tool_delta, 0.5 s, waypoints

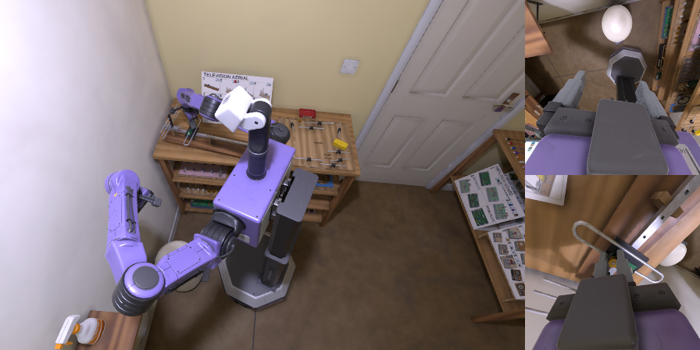R -338 1132 1086, 0 100 0, 55 0 -84, 18. L -381 911 421, 0 100 0, 41 0 91, 94. Base. Camera 1233, 5 83 55, 100 -6 0

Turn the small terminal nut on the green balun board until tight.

R501501500500500498511 L500500500500500500500 B500500500
